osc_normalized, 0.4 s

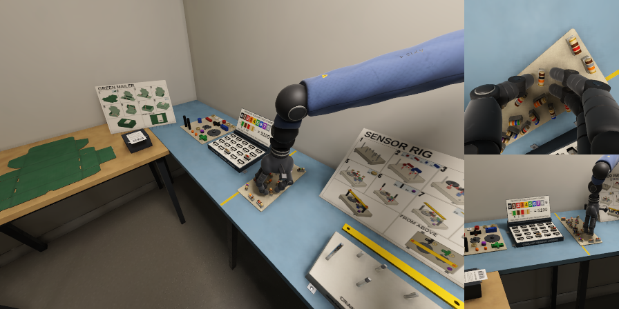R 571 -80 39, -1 -1 -100, -11 99 -1, 25, tips 0 -24 176, 15 22 178, -15 24 177. Camera 141 10 540, 77 13 -62, 16 -99 0

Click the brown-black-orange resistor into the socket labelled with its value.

[0.000, 0.000, -0.020, 0.000, 0.000, 0.000, 0.83, 0.000, 0.029, 0.000, 0.000, -0.035, 0.000, 0.000, -0.030, 0.000]
